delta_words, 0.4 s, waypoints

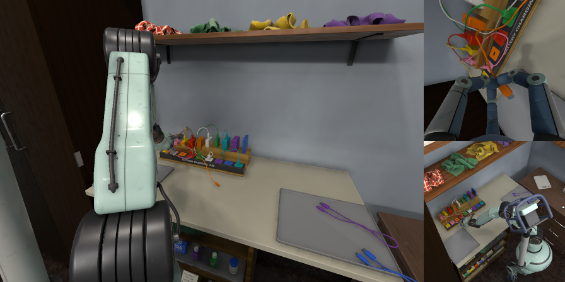R -205 413 873, 18 67 72, -38 72 -57, 2, tips 0 1 133, 14 6 133, -11 1 132. Base. Camera 551, 0 40 92, 100 0 0

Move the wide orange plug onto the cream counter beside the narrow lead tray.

R right 3 down 9 near 7 tipaway 4 cw 24 tipleft 20 close 2t500503497i491497496m506502497 B500500500
